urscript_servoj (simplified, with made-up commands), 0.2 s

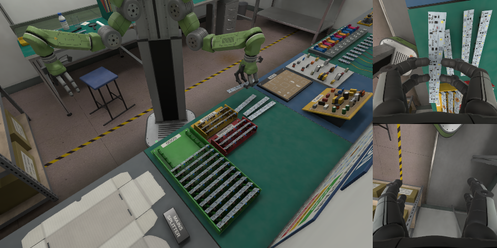R joints 55 -33 74 72 118 150 16, 277 -475 153, 0 0 -100, 67 74 0, 126, tips 18 -74 147, 18 74 147, -18 74 147, -18 -74 147. L joints 51 -26 50 86 126 140 -78, 288 456 89, 1 2 -100, 89 45 2, 19, tips 18 18 130, 18 -17 130, -18 -17 130, -18 17 130. Torso joints 758. Base. Camera 1126 112 736, -67 1 -74, 6 100 -4
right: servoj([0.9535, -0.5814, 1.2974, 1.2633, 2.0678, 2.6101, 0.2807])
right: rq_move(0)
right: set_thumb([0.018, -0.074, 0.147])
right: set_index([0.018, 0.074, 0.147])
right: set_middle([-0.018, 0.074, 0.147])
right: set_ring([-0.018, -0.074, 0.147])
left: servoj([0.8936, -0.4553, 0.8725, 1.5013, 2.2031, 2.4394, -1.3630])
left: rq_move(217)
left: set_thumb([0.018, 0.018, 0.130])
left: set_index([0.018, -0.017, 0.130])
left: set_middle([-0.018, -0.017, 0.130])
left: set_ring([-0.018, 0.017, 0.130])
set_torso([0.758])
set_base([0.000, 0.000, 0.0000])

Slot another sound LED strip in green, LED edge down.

left: servoj([0.7377, -0.4733, 0.9307, 1.4945, 2.2041, 2.4458, -1.5259])
left: rq_move(247)
left: set_thumb([0.018, 0.016, 0.129])
left: set_index([0.018, -0.014, 0.129])
left: set_middle([-0.018, -0.013, 0.128])
left: set_ring([-0.018, 0.013, 0.128])
